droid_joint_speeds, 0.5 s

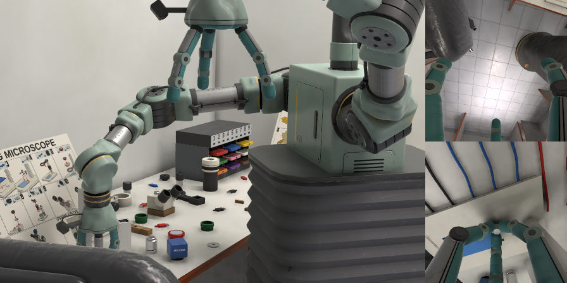R joints 86 13 -110 70 -116 89 -56, 568 -91 34, -2 -10 -99, -4 -99 10, 9, tips 0 -11 146, 11 6 146, -11 7 146. L joints 151 50 -127 76 -119 149 -131, 426 421 505, -1 0 -100, 0 -100 0, 142, tips 0 82 147, 71 -41 147, -71 -41 147. Torso joints 334. Base. Camera 672 1397 638, -24 -95 -21, -97 24 2

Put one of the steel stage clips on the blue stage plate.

[0.12, 0.03, 0.01, 0.13, 0.03, 0.08, 0.03, 0.83, 0.000, -0.024, 0.001, 0.019, 0.012, 0.001, -0.019, 0.012, 0.001, 0.00, 0.00, 0.00, 0.00, 0.00, 0.00, 0.00, 0.00, 0.000, 0.000, 0.000, 0.000, 0.000, 0.000, 0.000, 0.000, 0.000, 0.000, 0.000, 0.000, 0.000]
